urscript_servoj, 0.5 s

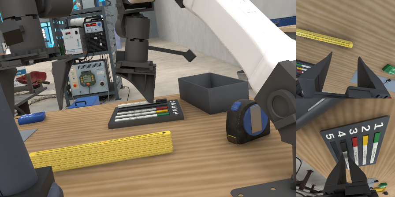R joints 18 50 52 74 79 -65, 514 -163 36, 2 20 -98, -99 12 1, 11. L joints 45 17 88 75 88 45, 261 49 108, -2 -3 -100, -1 100 -3, 75. Camera -226 -91 203, 97 -8 -22, -12 -98 -14
servoj([0.3073, 0.8655, 0.9094, 1.2888, 1.3789, -1.1305]) # right
rq_move(218) # right
servoj([0.7792, 0.2981, 1.5393, 1.3021, 1.5341, 0.7865]) # left
rq_move(0) # left

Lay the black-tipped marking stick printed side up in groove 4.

servoj([0.3072, 0.8884, 0.9092, 1.2890, 1.3665, -1.1344]) # right
rq_move(234) # right
